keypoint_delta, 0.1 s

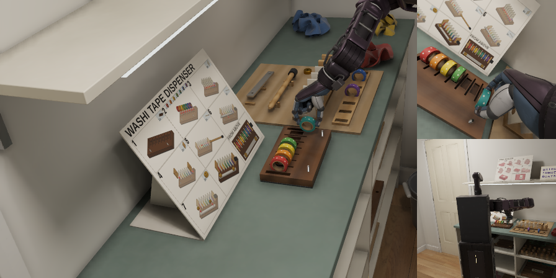R 164 720 1176, -6 99 -14, -92 0 40, 23, tips 12 14 105, 12 63 105, 5 38 53, -8 35 47, -18 34 43. Base. Camera 785, -7 53 85, 99 14 0

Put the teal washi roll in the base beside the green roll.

R463499470491502519519501506t501516497i502484496m500500500r500500500l500500500 B500500500
